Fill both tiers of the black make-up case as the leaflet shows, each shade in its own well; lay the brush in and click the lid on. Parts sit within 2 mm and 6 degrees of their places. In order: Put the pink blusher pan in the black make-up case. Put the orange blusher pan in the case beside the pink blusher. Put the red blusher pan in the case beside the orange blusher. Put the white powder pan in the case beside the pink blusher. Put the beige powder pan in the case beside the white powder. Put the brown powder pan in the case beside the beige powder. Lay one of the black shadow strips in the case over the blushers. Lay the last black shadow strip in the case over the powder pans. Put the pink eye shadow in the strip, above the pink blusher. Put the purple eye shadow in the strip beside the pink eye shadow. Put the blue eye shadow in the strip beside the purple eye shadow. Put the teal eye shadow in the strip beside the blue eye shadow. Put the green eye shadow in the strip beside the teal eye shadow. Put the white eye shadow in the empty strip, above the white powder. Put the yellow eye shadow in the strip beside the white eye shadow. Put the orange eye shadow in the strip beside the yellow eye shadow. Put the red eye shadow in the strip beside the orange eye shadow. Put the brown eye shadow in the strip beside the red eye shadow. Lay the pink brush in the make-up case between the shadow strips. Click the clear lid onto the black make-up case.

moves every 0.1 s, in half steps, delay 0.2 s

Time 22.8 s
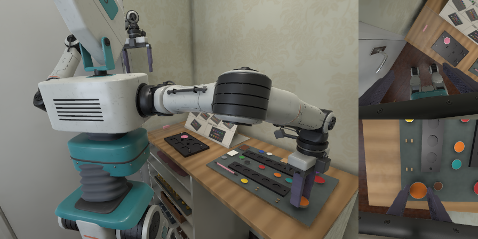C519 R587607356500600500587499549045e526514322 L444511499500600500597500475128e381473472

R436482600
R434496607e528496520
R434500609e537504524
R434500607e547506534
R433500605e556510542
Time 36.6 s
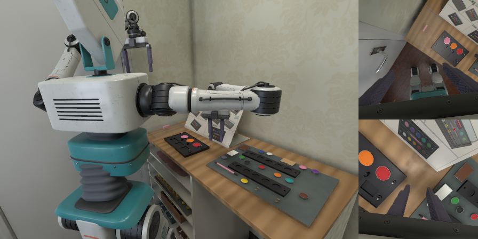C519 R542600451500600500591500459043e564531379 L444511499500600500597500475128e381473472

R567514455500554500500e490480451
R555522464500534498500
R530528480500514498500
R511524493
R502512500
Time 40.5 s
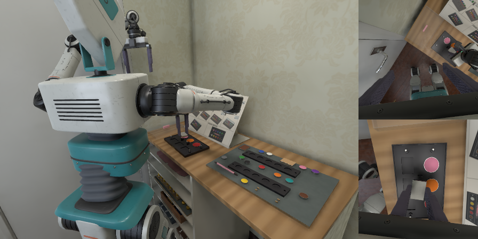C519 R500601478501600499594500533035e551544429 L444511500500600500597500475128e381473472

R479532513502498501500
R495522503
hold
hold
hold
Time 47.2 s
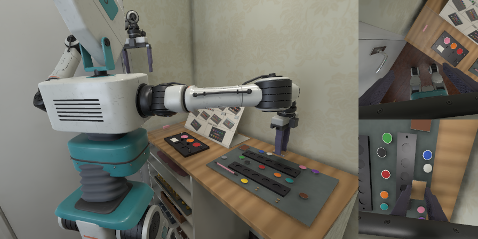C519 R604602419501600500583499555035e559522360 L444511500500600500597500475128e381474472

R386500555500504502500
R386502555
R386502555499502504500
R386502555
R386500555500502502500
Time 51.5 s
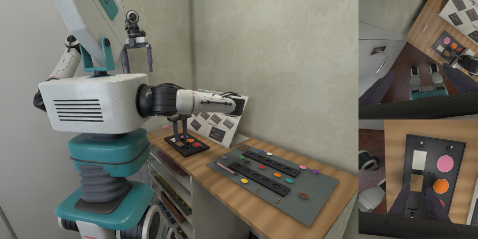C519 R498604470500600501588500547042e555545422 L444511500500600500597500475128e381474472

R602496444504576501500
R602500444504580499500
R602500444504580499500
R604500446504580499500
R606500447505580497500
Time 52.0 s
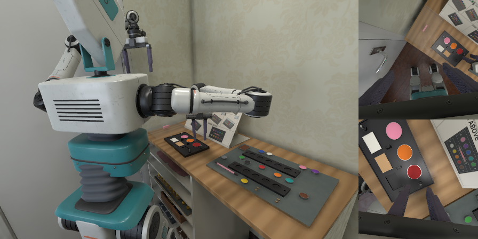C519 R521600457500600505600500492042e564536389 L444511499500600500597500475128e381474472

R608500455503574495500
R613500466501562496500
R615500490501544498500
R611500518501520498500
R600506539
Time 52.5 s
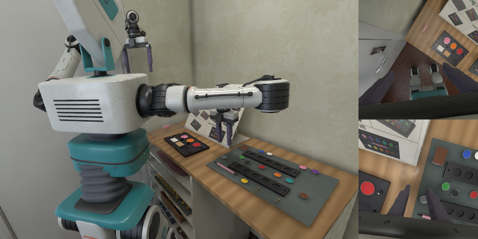C519 R554600442507600506564500423042e561524364 L444511499500600500597500475128e381474472

R586514547500500498500
R561524539
R530532523
R509526510
R501512504
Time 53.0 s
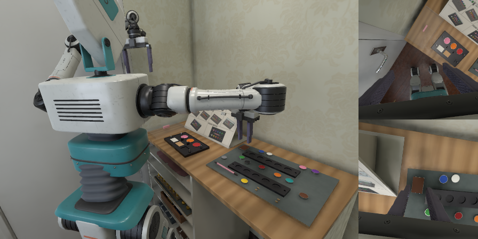C519 R580603450508600506555501417042e563528372 L444511500500600500597500475128e381474472

hold
hold
R498518500
R496534501
R498532500500498500500
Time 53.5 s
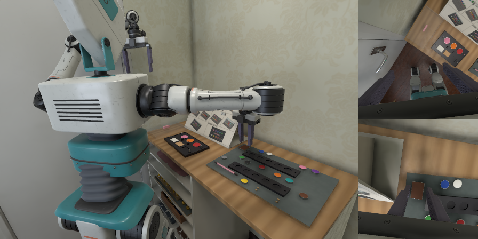C519 R581607451509599506556500417042e563530374 L444511500500600500597500475128e381474472

R500520500500498500484
R500510500
hold
hold
hold
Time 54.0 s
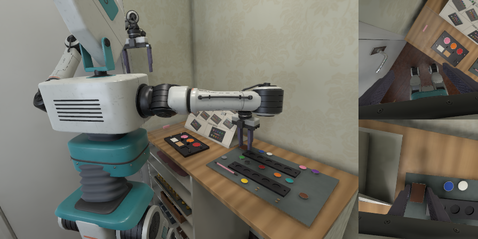C519 R581613451509599506557500418042e564531375 L444511499500600500597500475128e381474472

hold
R498496500
R498478500
R495456497
R475444481
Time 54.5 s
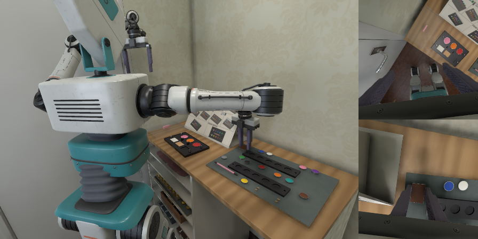C519 R581612451509599506557500418035e564531375 L444511500500600500597500475128e381474472

R448444465
R419464454500496500500
R395486451498486500500e488478449
R386498470499458502500
R384500498499432502500
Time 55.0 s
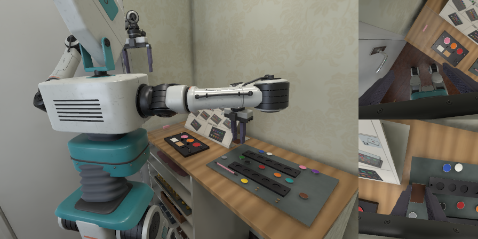C519 R566600444510599507559500419035e561524366 L444511499500600500597500475128e381474472

R385504518499420502500
R388502531499414502500
R390500537499414502500
R393502541500414502500
R393502543500414500500
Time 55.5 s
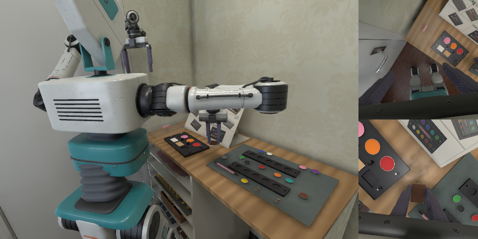C519 R535600446503599510597500475035e562526369 L444511499500600500597500475128e381473472

R393504543500420500500
R399512541500438502500e491540607
R412522534500460502500e481538597
R444528522500480502500e484530560
R473532509
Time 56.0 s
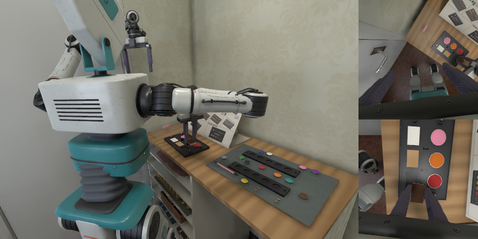C519 R506602458496600509589500545035e563539397 L444511500500600500597500475128e381474472

R492520502
R500506500
hold
hold
R500508502500502500500
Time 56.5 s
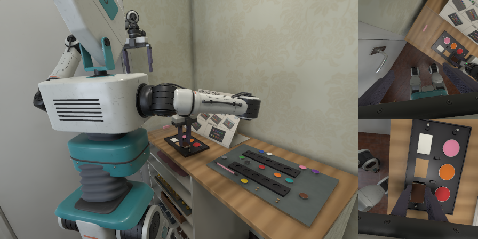C519 R501607460494599509587501549035e561544405 L444511499500600500597500475128e381473472

R500518502
R500520500500502500500
R500518500
R500516500
R500514500
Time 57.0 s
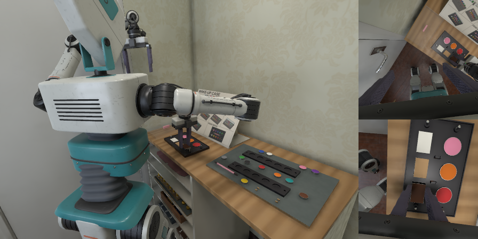C519 R501611460494599509588501548035e561545405 L444511500500600500597500475128e381473472

R500510500
hold
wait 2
R500500500500500500510
R500500500500500500507
hold
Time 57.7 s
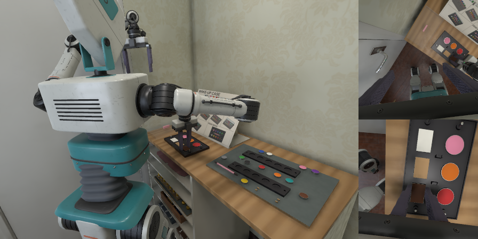C519 R501613460495599509588500548035e561546404 L444511499500600500597500475128e381473472

hold
R500490500
R502470500
R514454490500500500517
R535446475
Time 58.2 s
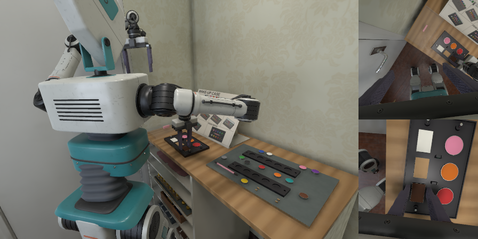C519 R501612460495599509588500548042e561546405 L444511500500600500597500475128e381473472

R559454457500498498500
R580472439498496499500
R591486433496496499500
R594496430495494497500
R592500428495494497500
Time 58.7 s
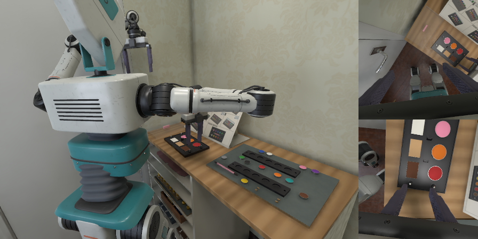C519 R516601449495600508587500550059e564535387 L444511500500600500597500475128e381474472

R591500424495494497500
R590500422495494497500e458450403
R585500419495494497500e452460415
R582500416495494495500e450462422
R579500413495494495500
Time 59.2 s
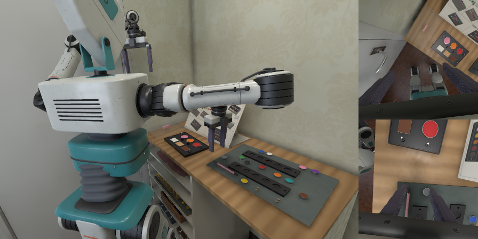C519 R541600428497600505584500554059e557519355 L444511499500600500597500475128e381474472

R577500411495494497500
R575504410495494497500
R570508415e457484461
R562516425498498499500e468494471
R544524446e484500485
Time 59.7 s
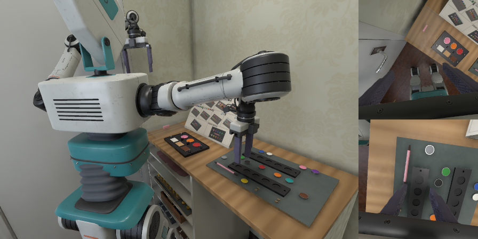C519 R562601403499600501581500559059e542509336 L444511500500600500597500475128e381473472

R524528471
R508524490
hold
hold
hold
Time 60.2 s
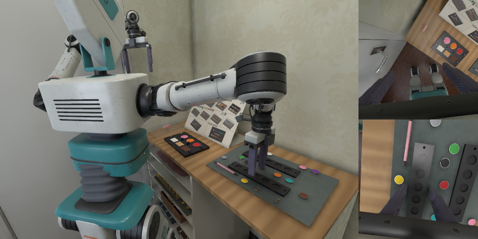C519 R570607393499600500581500559059e538508333 L444511500500600500597500475128e381474472

hold
R500518502500498498500
R499534502
R498532500
R500522500500500500483
R500512500
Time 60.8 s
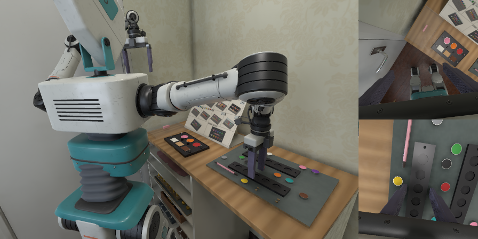C519 R570610393500600500580500560059e539509334 L444511499500600500597500475128e381474472

hold
hold
hold
hold
R500496500
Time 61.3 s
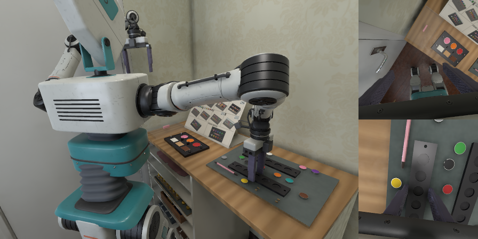C519 R570614393500600500580500560052e540509335 L444511500500600500597500475128e381474472

R500476500
R495456505
R479446530e494500493
R460446557
R446464581500502502500
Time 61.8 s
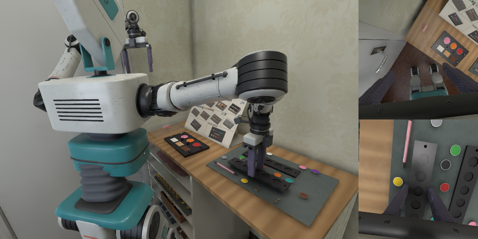C519 R569607394500600500580500560052e539508334 L444511499500600500597500475128e381474472

R435482596500504502500
R430494602500504500500
R428500602500506500500
R428500602502506501500
R429500604502506501500
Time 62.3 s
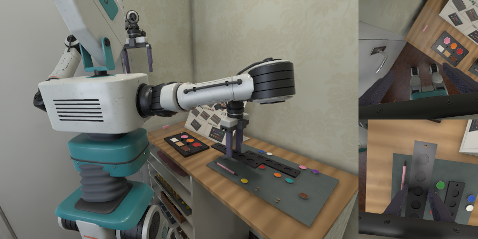C519 R552600419501600499582500558052e549512344 L444511500500600500597500475128e381474472

R431500603
R430500602500506502500
R428500602502506501500
R429500604502506500500e501556638
R429500604
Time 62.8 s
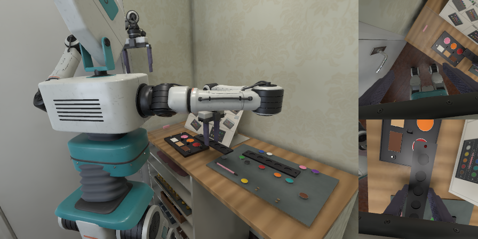C519 R533600448500600499585501553052e564530376 L444511500500600500597500475128e381473472

R430500602502504500500
R433504595
R440508585
R459516559
R479520532
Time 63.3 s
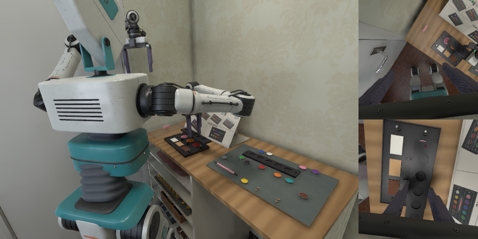C519 R514601476500600499587500550052e559543413 L444511500500600500597500475128e381473472

R491514513
hold
hold
hold
R500510500
R500520500
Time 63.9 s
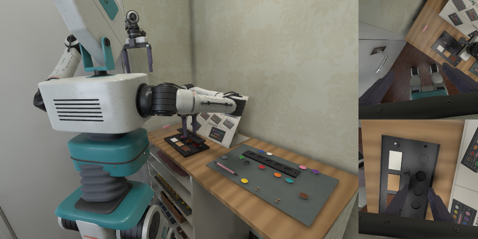C519 R510604482500600500587500550052e554546422 L444511499500600500597500475128e381473472

R500520500
R500516500500502500500
R500514500
R500512500
R500512500
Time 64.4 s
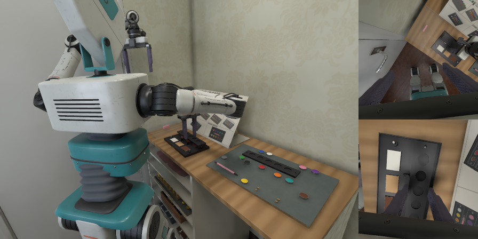C519 R510608482500600500587500549052e554548422 L444511500500600500597500475128e381473472

R500514500
hold
R500502500
hold
hold
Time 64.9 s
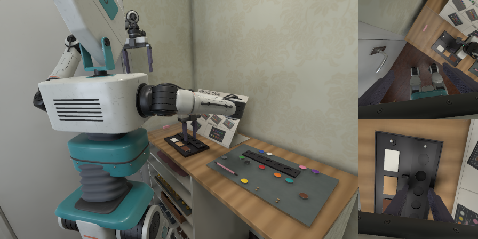C519 R510612482500600500587500549052e554549422 L444511500500600500597500475128e381473472

R500500500500500500510
R500500500500500500506
hold
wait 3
R501488498
R503468497
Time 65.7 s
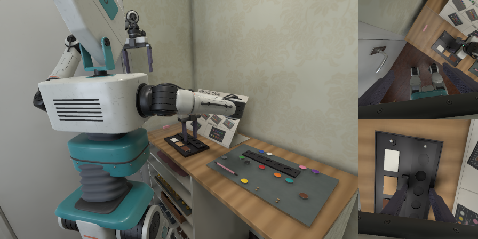C519 R510612482500600500587500549058e554549422 L444511500500600500597500475128e381473472

R521454485
R547452464
R573464443500498500500
R588480431500496502500
R597492425498496500500
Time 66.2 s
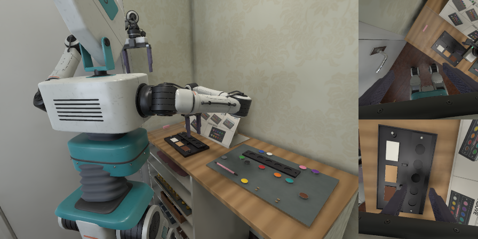C519 R517602476500600500587499549058e557545416 L444511500500600500597500475128e381473472

R599498424498496500500
R599500424498494500500
R599500424500494498500
R599500424500496498500
R598500422498496500500
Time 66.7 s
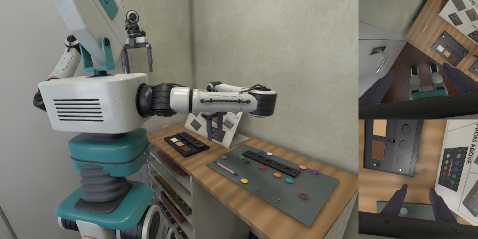C519 R544600455500600500585500553058e564534386 L444511500500600500597500475128e381473472

R598500422498494500500
R599500424500494498500e479468433
R599500424500494498500
R599502424500496500500
R595508427500496500500
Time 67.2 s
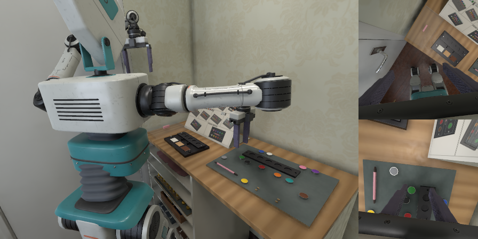C519 R572600434500600500582500558058e560522362 L444511499500600500597500475128e381473472

R587516433
R564524451
R535530473
R512526491
hold
